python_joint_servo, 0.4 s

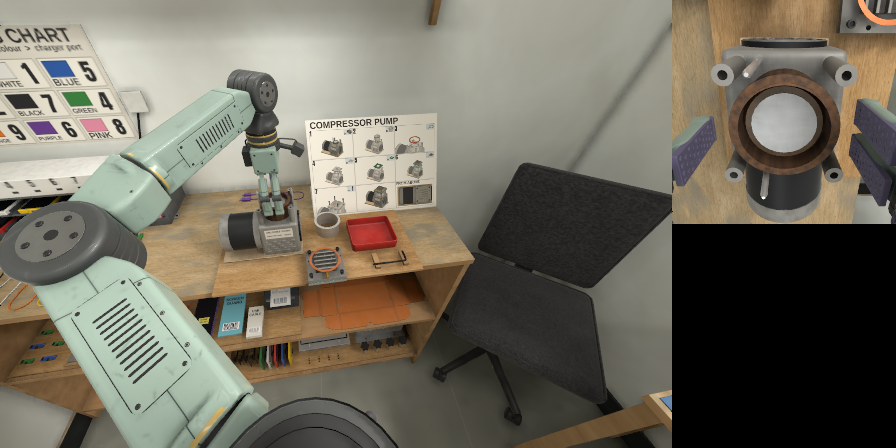R joints -47 104 79 84 77 102 53, 778 33 169, 0 0 -100, -100 4 0, 96. Torso joints 619. Base. Head -11 42. Camera 238 -16 554, 72 -15 -67, -20 -98 0
arm.servo_j([-0.822, 1.810, 1.370, 1.470, 1.345, 1.788, 0.917])
arm.gripper.move(0.096)
torso.move(0.619)
base.move(0.000, 0.000, 0.000)
head.move(-0.198, 0.739)

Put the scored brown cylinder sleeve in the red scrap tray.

arm.servo_j([-0.822, 1.805, 1.374, 1.473, 1.348, 1.784, 0.919])
arm.gripper.move(0.056)
